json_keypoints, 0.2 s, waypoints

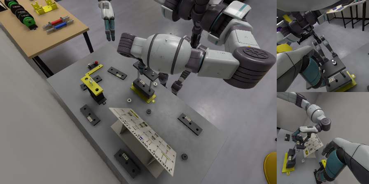R 602 -272 389, 20 24 -95, 59 75 31, 66, tips 21 14 153, 29 101 155, 6 101 155. L 577 -3 286, 1 2 -100, 100 -2 1, 50, tips 21 -21 153, 30 -91 155, 6 -91 154. Base. Camera 985 303 881, -38 -33 -87, -70 72 3
{"right": {"points": [578.6, -300.6, 503.1, 576.9, -304.2, 375.6, 627.8, -239.7, 402.4], "thumb": [21.0, 14.4, 153.4], "index": [29.5, 101.1, 154.6], "middle": [5.7, 101.4, 154.6]}, "left": {"points": [575.9, -5.2, 405.9, 611.5, -3.9, 286.1, 542.0, -2.6, 285.7], "thumb": [21.0, -21.3, 153.3], "index": [29.9, -91.0, 154.6], "middle": [5.6, -91.4, 154.0]}, "base": [0.0, 0.0, 0.000]}

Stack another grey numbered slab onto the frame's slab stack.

{"right": {"points": [578.8, -300.2, 504.1, 577.1, -303.9, 376.7, 627.7, -239.4, 403.2], "thumb": [21.0, 14.7, 153.4], "middle": [5.7, 100.6, 154.6]}, "left": {"points": [575.2, -5.2, 293.1, 603.4, -3.9, 173.3, 548.8, -2.8, 172.9], "thumb": [23.9, -58.5, 143.3], "index": [29.5, -67.3, 148.6], "middle": [6.3, -78.8, 149.9]}, "base": [0.7, 0.0, 0.000]}
